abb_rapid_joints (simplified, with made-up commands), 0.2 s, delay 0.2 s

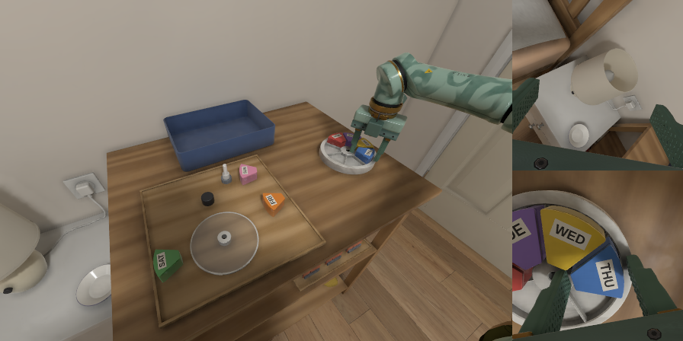R joints 111 73 -100 82 -121 104 38, 524 -520 840, 0 -1 -100, -88 -47 0, 56. L joints 65 127 -10 127 -103 85 57, 399 459 1166, 70 29 -66, 65 -63 42, 110. Torso joints 185. Base. Head -25 43. Camera 213 -35 1222, 66 -31 -68, -42 -91 0
T_ROB_R: MoveAbsJ [111.4,73.2,-99.5,81.9,-120.8,104.0,37.9], v10, fine, tool0;
T_ROB_R: g_MoveTo 56.1;
T_ROB_L: MoveAbsJ [65.0,126.8,-10.5,127.4,-102.9,85.1,56.7], v10, fine, tool0;
T_ROB_L: g_MoveTo 110.0;
Set_torso [185.2];
Set_base [0.0,0.0,0.0];
Set_head [-25.0,42.9];

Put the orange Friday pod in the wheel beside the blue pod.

T_ROB_R: MoveAbsJ [114.8,76.9,-97.3,96.2,-126.3,104.3,42.6], v300, fine, tool0;
T_ROB_L: MoveAbsJ [65.1,126.8,-10.6,127.4,-102.9,85.1,56.7], v10, fine, tool0;
Set_base [0.1,0.0,0.0];
